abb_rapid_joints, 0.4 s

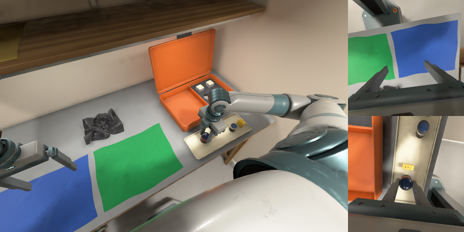R joints 22 66 -44 137 60 -93 -32, 366 -346 840, 1 0 -100, -100 -2 -1, 45. L joints 73 58 -78 134 81 -94 75, 438 269 959, 0 0 -100, 0 100 0, 128. Torso joints 755. Base. Head -28 52. Camera 120 -35 1473, 54 -29 -79, -47 -88 0
T_ROB_R: MoveAbsJ [21.9,65.8,-44.0,136.6,59.9,-92.9,-32.2], vmax, fine, tool0;
T_ROB_R: g_MoveTo 44.9;
T_ROB_L: MoveAbsJ [72.7,57.8,-78.5,133.7,81.1,-93.9,74.7], vmax, fine, tool0;
T_ROB_L: g_MoveTo 128.0;
Set_torso [755.1];
Set_base [0.0,0.0,0.0];
Set_head [-27.9,52.1];

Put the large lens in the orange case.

T_ROB_R: MoveAbsJ [24.1,66.6,-42.7,138.4,63.1,-95.1,-31.1], vmax, fine, tool0;
T_ROB_R: g_MoveTo 41.1;
